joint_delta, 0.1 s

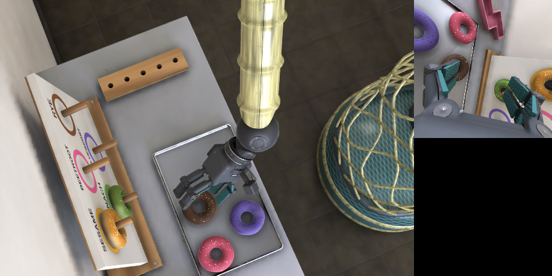R joints 119 10 32 110 25 33 -124, 796 43 141, 64 29 -71, 75 -5 66, 98. Torso joints 772. Camera 843 234 1428, -8 -24 -97, -95 32 0

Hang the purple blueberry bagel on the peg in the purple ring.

R497500524506568506529500
